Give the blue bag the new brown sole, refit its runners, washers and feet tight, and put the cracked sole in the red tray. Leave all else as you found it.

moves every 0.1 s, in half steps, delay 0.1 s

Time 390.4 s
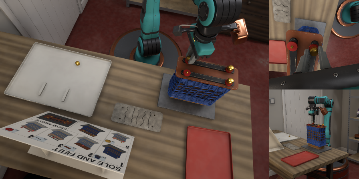C566 R561642345500600500486500599021

R497498503500640500500
R497500503500640500500
R497500503500640500500
R497500503500642500500
R497500503500642500500
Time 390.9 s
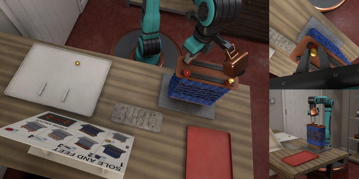C566 R561642344500600500585500553021

R497500503500642500500
R499500504500640502500
R499500504502640500500
R499500504502640500500
R499500504502642500500
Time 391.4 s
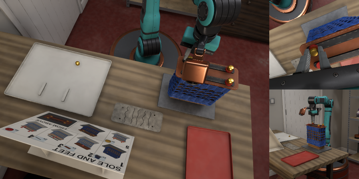C566 R561642344501600500593499463021

R499500504502642500500
R499500504502640500500
R499500504502640500500
R499500504502640500500
R499500504502640500500
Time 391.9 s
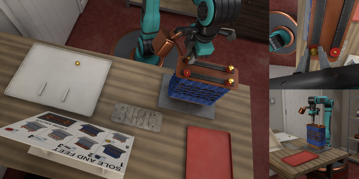C566 R561642345500600499503499400021

R499500504502640500500
R500500502502640500500
R500500502502632500500
R500500502502594499500
hold
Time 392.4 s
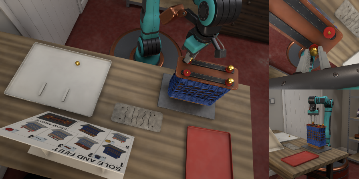C566 R561642345500600500417499445021

R500500502500516500500
hold
hold
hold
R500500502500452500510
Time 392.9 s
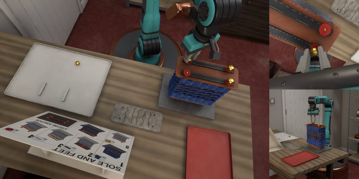C566 R561642345500600500410500456021

R500500502500406500500
R500500502500370500500
R500498502500362500500
R499498504500360500500
R500498502498360500500
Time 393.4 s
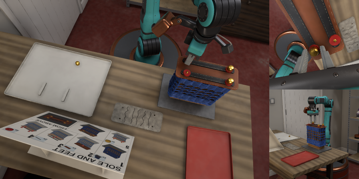C566 R561642345500600500463500407031

R500498502498360500500
R500498502498360500500
R500498502498360500500
R501498502498360500500
R501498502498360500500
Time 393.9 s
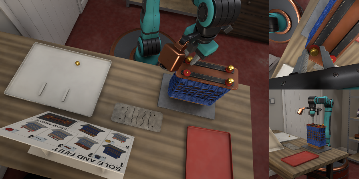C566 R561642345500600500562500422031

R500498502500360500500
R500498502500360500500
R500498502500360500500
R499498504498360500500
R499498504498360500500
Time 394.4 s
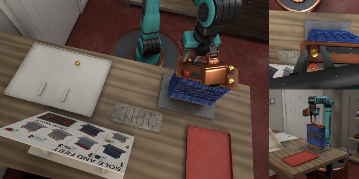C566 R561642345500600500599500515031

R500498502500360498500
R500498502500362498500
R500498500500362500500
R500498502500360500500
R500498502500360500500
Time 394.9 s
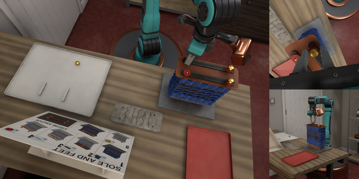C566 R561642345500600500547500588031

R500498502502360500500
R500498502502360500500
R501498502502360500500
R501498502500360500500
R500498502500360500500
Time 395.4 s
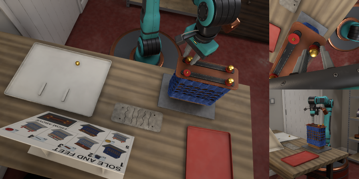C566 R561642345500600500438500578031

R500498502500360500500
R500498502502368500500
R500498502501408502500
R500498502500452502500
hold
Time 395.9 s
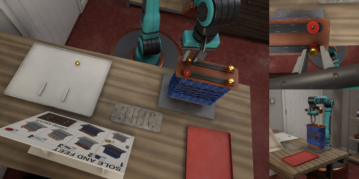C566 R561642345500600500400500500031

hold
hold
hold
R500498502500546500469
R500498502500594500500
R500498502500628500500
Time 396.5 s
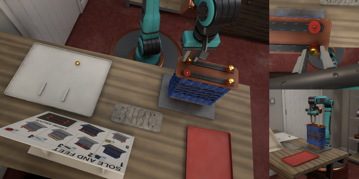C566 R561642345500600500400500497031

R498498501500638500500
R498498501500640500500
R498498501500642500500
R498498501500642500500
R498498501500640500500
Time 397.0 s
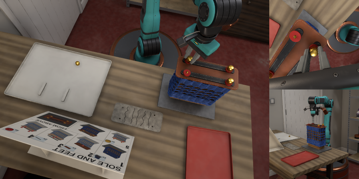C566 R561642345500600500447500585021

R497498503498640500500
R497498503498640500500
R497498503500640500500
R497498503500640500500
R497498503500642502500
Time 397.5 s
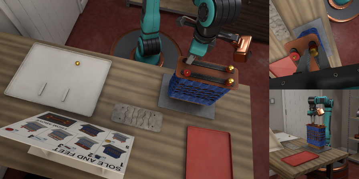C566 R561642345500600500537500593021

R497498503500642502500
R497498503500642502500
R497498503500640502500
R499498504500640500500
R499498504500640500500
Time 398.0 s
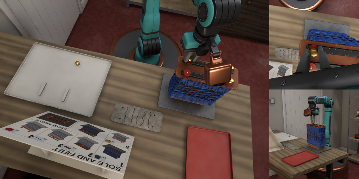C566 R561642344500600500600500503021

R499498504500640500500
R499498504500640500500
R499498504502640500500
R499498504502642500500
R499498504502640500500
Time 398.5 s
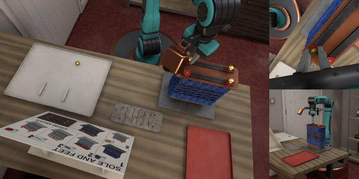C566 R561642344500600500553499415021

R499498504502640500500
R500498502502640500500
R500498502502640500500
R500498502500640500500
R500498502500632500500
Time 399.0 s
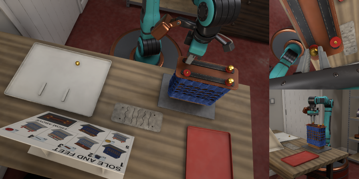C566 R561642345500600499462499407021

R500498502500594498500
hold
hold
hold
R500498502500500500500
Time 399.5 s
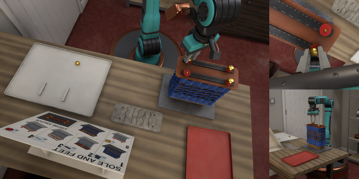C566 R561642345500600500410500456021

hold
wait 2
R500498502500454500510
R500498502500406500500
R500498502500372500500
R500498502500362500500
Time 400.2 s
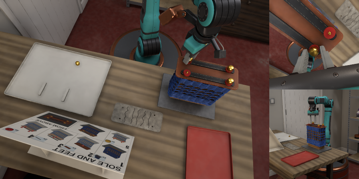C566 R561642345500600500429500430031

R500498502500360500500
R500498502500360500500
R500498502500360500500
R500498502498360500500
R501498502498360500500
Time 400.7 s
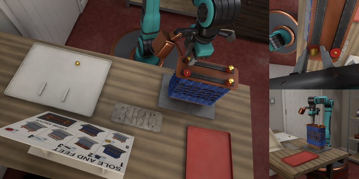C566 R561642345500600501525501403031

R501498502498360500500
R500498502498360500500
R500498502498360500500
R499498504498360500500
R499498504500360500500
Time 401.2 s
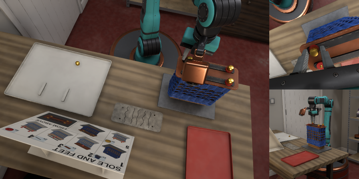C566 R561642345500600500596500473031

R500498502500362500500
R500498502500362500500
R500498502500360498500
R500498502500360498500
R500498502500360498500
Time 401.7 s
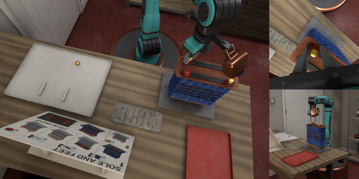C566 R561642345500600500572500570031

R500498502500360500500
R500498502500360500500
R500498502500360500500
R500500500502360500500
R501500502502360500500
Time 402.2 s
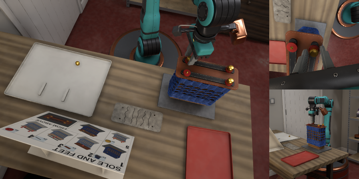C566 R561642345500600499475501597031

R501498502502360500500
R500498502500360500500
R500498502500362500500
R500498502500368500500
R500498502500408500500
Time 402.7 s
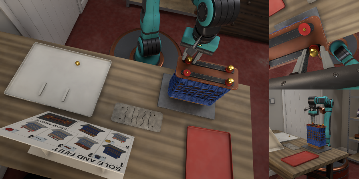C566 R561643345500600500404500527031

R500498502500452502500
R500498502500484502500
hold
hold
hold
R501498502500548500469
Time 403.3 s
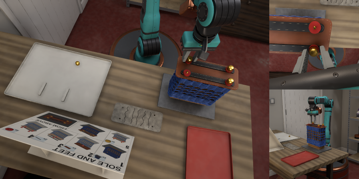C566 R561642345500600500400500496031

R501498502500594500500
R500498502500628500500
R500498502500638500500
R500498502500640498500
R500498502499640498500
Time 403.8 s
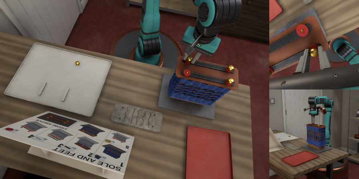C566 R561642345499600500417499556021

R500498502498640500500
R500498502498640500500
R500498502498640500500
R500498502498640500500
R499498504498640500500
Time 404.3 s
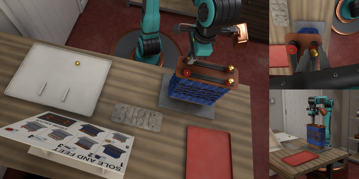C566 R561642345500600500508500600021

R499498504498640500500
R499498504500640500500
R499498504500638500500
R499498504500638500500
R499498504500640500500
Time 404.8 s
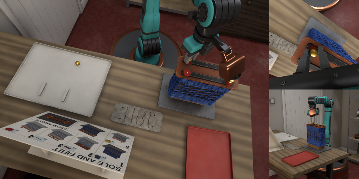C566 R561643345500600500590500543021

R499498504500640500500
R499498504500640500500
R500498502500640500500
R500498502500640500500
R500498502500640500500
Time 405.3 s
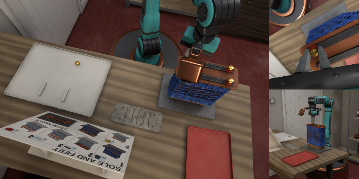C566 R561643345500600500588500453021

R500498502500640500500
R500498502502640500500
R500498502502640500500
R500498502500640500500
R500498502500640500500
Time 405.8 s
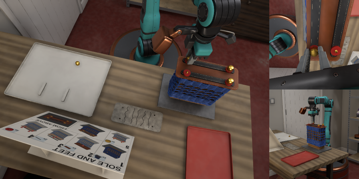C566 R561643345500600500503500400021

R500498502500640500500
R500498502500632498500
R500498502500592498500
R500498502500548500500
hold
